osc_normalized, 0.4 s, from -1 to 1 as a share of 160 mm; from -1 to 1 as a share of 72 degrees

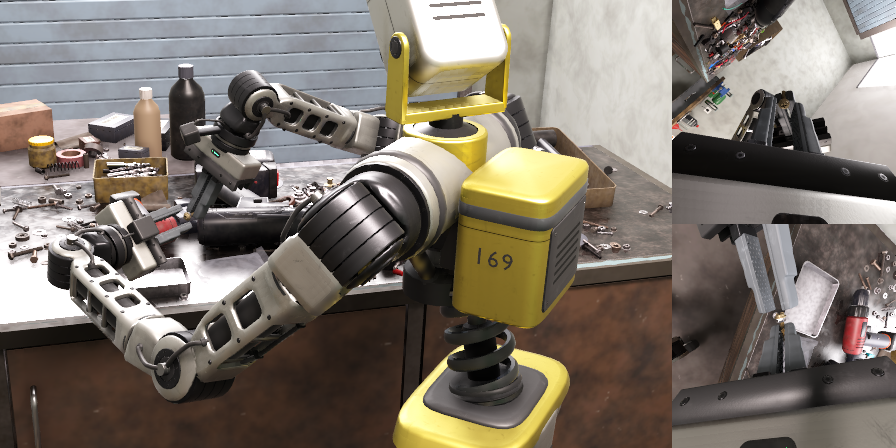R 488 -96 1023, 40 17 -90, 92 -14 38, 4. L 497 -57 1015, -15 -99 0, 63 -9 77, 20. Camera -402 1095 1619, 44 -81 -39, -87 -48 3

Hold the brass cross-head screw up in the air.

[0.000, 0.000, 0.000, 0.000, 0.000, 0.000, 1.00, -0.002, -0.050, 0.000, 0.000, 0.000, 0.000, 0.64]
